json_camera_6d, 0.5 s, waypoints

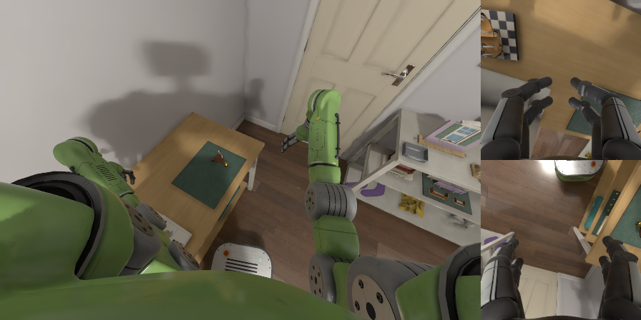R 265 -47 730, 0 53 85, -99 -14 9, 126, tips 18 -74 147, 18 74 147, -18 74 147, -18 -74 147. L -495 112 700, -2 54 84, 21 -82 53, 27, tips 19 22 146, 18 -21 147, -18 -21 147, -18 21 146. Base. Camera 870, 0 -53 -85
{"right": {"position": [0.265, -0.047, 0.730], "rotation": [-0.167, 0.833, -0.527, -0.986, -0.141, 0.090], "gripper": 0.126, "thumb": [0.018, -0.074, 0.147], "index": [0.018, 0.074, 0.147], "middle": [-0.018, 0.074, 0.147], "ring": [-0.018, -0.074, 0.147]}, "left": {"position": [-0.495, 0.112, 0.700], "rotation": [-0.977, -0.190, 0.096, 0.212, -0.820, 0.532], "gripper": 0.027, "thumb": [0.019, 0.022, 0.146], "index": [0.018, -0.021, 0.147], "middle": [-0.018, -0.021, 0.147], "ring": [-0.018, 0.021, 0.146]}, "base": [0.000, 0.000, 0.000]}

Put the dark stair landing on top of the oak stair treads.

{"right": {"position": [0.265, -0.046, 0.730], "rotation": [-0.167, 0.833, -0.527, -0.986, -0.141, 0.090], "gripper": 0.126, "thumb": [0.018, -0.074, 0.147], "index": [0.018, 0.074, 0.147], "middle": [-0.018, 0.074, 0.147], "ring": [-0.018, -0.074, 0.147]}, "left": {"position": [-0.405, 0.058, 0.776], "rotation": [-0.666, -0.639, 0.385, 0.746, -0.569, 0.347], "gripper": 0.028, "thumb": [0.019, 0.022, 0.146], "index": [0.018, -0.022, 0.147], "middle": [-0.018, -0.021, 0.147], "ring": [-0.018, 0.021, 0.146]}, "base": [0.000, 0.000, 0.000]}
